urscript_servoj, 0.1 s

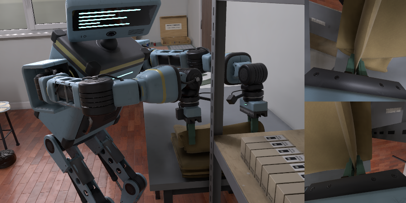R joints 129 18 -94 90 88 -92 28, 547 -66 104, 11 -11 -99, 69 -71 16, 8. L joints 126 3 -95 36 98 -82 -104, 707 78 103, 10 -12 -99, -68 71 -16, 7. Torso joints 328. Base. Camera 994 -859 570, -57 75 -34, 81 59 -5
servoj([2.2485, 0.3144, -1.6355, 1.5791, 1.5378, -1.6112, 0.4897]) # right
rq_move(236) # right
servoj([2.2074, 0.0611, -1.6537, 0.6338, 1.7185, -1.4319, -1.8113]) # left
rq_move(238) # left
set_torso([0.328])
set_base([0.000, 0.000, 0.0000])

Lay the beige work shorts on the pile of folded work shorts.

servoj([2.2496, 0.3133, -1.6411, 1.5824, 1.5277, -1.6108, 0.4852]) # right
rq_move(238) # right
servoj([2.2062, 0.0694, -1.6503, 0.6484, 1.7168, -1.4194, -1.8053]) # left
rq_move(255) # left
set_base([0.000, 0.000, 0.0001])
